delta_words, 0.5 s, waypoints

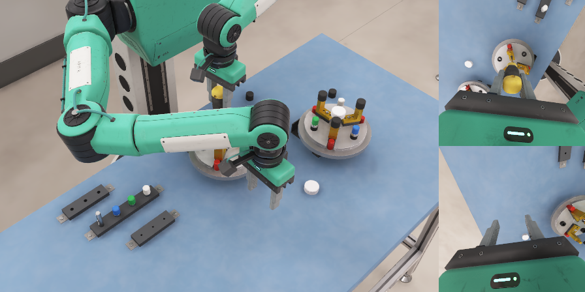R 88 893 659, 0 100 0, -66 0 75, 56. L -3 842 892, 0 100 1, -76 -1 64, 32. Base. Camera 1116, 0 75 66, 100 0 0

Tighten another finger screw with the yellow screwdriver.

R right 0 L right 3 ccw 67 tipright 1 close 32 B500500500
